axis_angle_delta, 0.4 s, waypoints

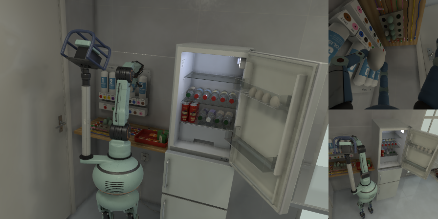R 538 13 432, 48 32 -82, -44 89 9, 96, tips 0 -46 146, 97 56 127, -7 7 148. Base. Camera -1503 -224 925, 95 -4 -31, -1 -100 7

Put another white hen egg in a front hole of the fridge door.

position: -7.5 -3.9 12.0; rotation: -0.15 -0.89 -0.43 6.6; gripper: 8.1; thumb: 0.0 1.0 -0.1; index: 0.1 0.0 -0.1; middle: 0.3 -1.0 -0.4
base: 0.0 0.0 0.0
